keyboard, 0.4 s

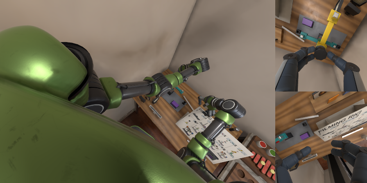R 463 709 207, 8 100 1, 32 -2 -95, 46, tips 0 -32 129, 12 31 131, -12 31 131. L 352 729 471, 0 100 0, -82 0 57, 30, tips 0 24 145, 12 -23 147, -12 -24 146. Base. Camera 1029, 0 90 43, 100 0 0

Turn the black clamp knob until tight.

R> x1 L> d1 f1 e13 x19 thumb 0 -17 -8 index 0 13 -5 middle 0 12 -5
